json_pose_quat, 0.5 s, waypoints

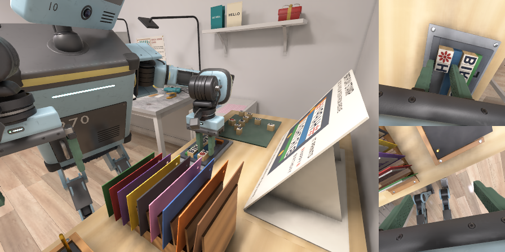R 406 -158 161, -1 0 -100, 0 -100 0, 110. L 418 248 40, -1 0 -100, -98 -22 1, 30. Base. Camera 785 -124 366, -70 59 -41, 67 74 -7
{"right": {"position": [0.406, -0.158, 0.161], "rotation": [0.001, 1.000, 0.000, -0.003], "gripper": 0.110}, "left": {"position": [0.418, 0.248, 0.040], "rotation": [0.001, 0.781, -0.625, -0.005], "gripper": 0.030}, "base": [0.000, 0.000, 0.000]}

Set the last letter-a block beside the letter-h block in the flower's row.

{"right": {"rotation": [0.000, 1.000, 0.000, 0.000]}, "left": {"position": [0.401, 0.304, 0.080], "rotation": [0.004, 0.781, -0.625, -0.001], "gripper": 0.038}, "base": [-0.001, 0.000, 0.000]}
